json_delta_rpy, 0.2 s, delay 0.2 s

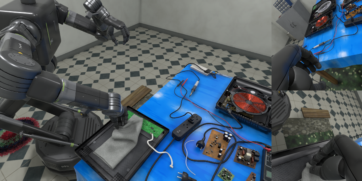R 395 -372 24, 8 -14 -99, 7 99 -14, 0, tips 14 38 126, 21 52 126, 4 51 126, -12 47 121, -28 49 110. L 435 -22 280, 16 -7 -99, -93 33 -17, 28, tips 15 -25 124, 21 -68 125, 4 -68 125, -12 -69 122, -28 -71 109. Camera 428 -914 667, 8 77 -63, 99 -10 0

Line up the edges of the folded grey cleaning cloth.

{"right": {"position": {"x": -0.4, "y": -2.6, "z": 11.3}, "thumb": {"thumb_x": 0.1, "thumb_y": 1.0, "thumb_z": -0.5}}}
